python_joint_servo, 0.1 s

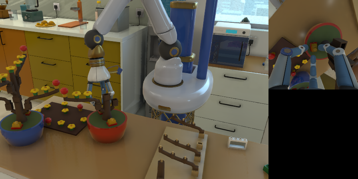R joints 53 21 24 116 9 42 -56, 438 -166 116, 16 19 -97, 92 32 21, 33, tips 0 -24 146, 21 12 146, -21 12 146. Torso joints 503. Base. Camera 1198 289 585, -84 -35 -42, -39 92 1
arm.servo_j([0.917, 0.374, 0.415, 2.026, 0.150, 0.736, -0.984])
arm.gripper.move(0.033)
arm.move_thumb(0.000, -0.024, 0.146)
arm.move_index(0.021, 0.012, 0.146)
arm.move_middle(-0.021, 0.012, 0.146)
torso.move(0.503)
base.move(0.000, 0.000, 0.000)

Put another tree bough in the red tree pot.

arm.servo_j([0.900, 0.261, 0.415, 2.097, 0.146, 0.779, -0.929])
arm.move_index(0.021, 0.013, 0.146)
